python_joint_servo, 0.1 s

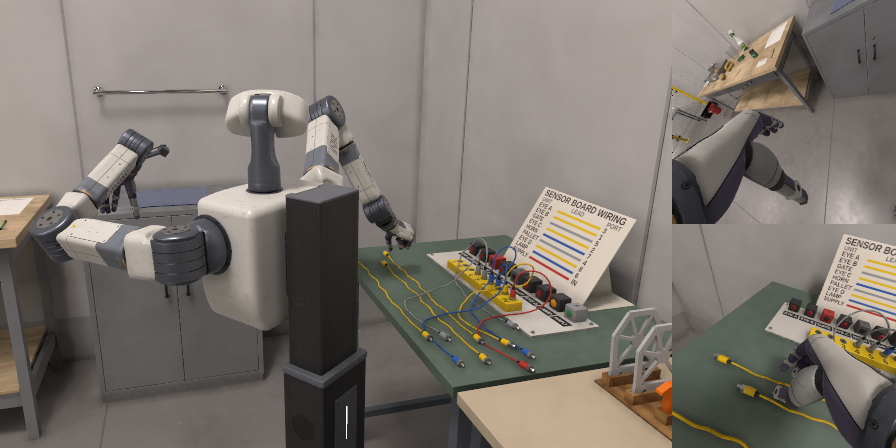R joints 142 38 106 127 -10 -35 -100, 122 -693 85, 34 -28 -90, -58 -81 4, 11, tips 15 28 125, 15 66 125, 7 44 75, -10 40 66, -22 39 60. L joints 87 11 -61 89 49 -104 62, 601 -9 279, 0 0 -100, -100 0 0, 96, tips 15 12 123, 21 -106 124, 4 -106 125, -13 -107 122, -28 -104 102. Torso joints 681. Base. Camera -799 889 710, 57 -77 -29, -80 -59 0
right.servo_j([2.474, 0.665, 1.845, 2.209, -0.177, -0.616, -1.754])
right.gripper.move(0.011)
right.move_thumb(0.015, 0.028, 0.125)
right.move_index(0.015, 0.066, 0.125)
right.move_middle(0.007, 0.044, 0.075)
right.move_ring(-0.010, 0.040, 0.066)
right.move_little(-0.022, 0.039, 0.060)
left.servo_j([1.519, 0.198, -1.064, 1.549, 0.855, -1.822, 1.077])
left.gripper.move(0.096)
left.move_thumb(0.015, 0.012, 0.123)
left.move_index(0.021, -0.106, 0.124)
left.move_middle(0.004, -0.106, 0.125)
left.move_ring(-0.013, -0.107, 0.122)
left.move_little(-0.028, -0.104, 0.102)
torso.move(0.681)
base.move(0.000, 0.000, 0.000)

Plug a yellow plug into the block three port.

right.servo_j([2.445, 0.757, 1.939, 2.228, -0.090, -0.813, -1.730])
right.gripper.move(0.012)
right.move_index(0.015, 0.066, 0.126)
right.move_middle(0.006, 0.044, 0.075)
right.move_little(-0.021, 0.039, 0.059)
